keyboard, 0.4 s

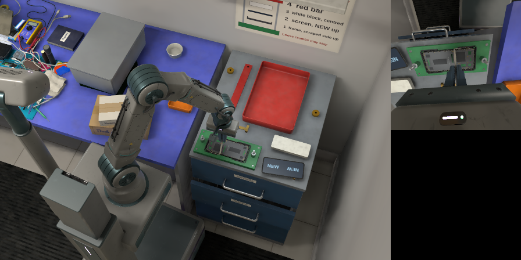R 39 1608 911, 1 100 1, -94 1 34, 4. Base. Camera 1689, -3 86 51, 100 4 0

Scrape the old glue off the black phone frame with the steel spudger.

> a16 w6 x4
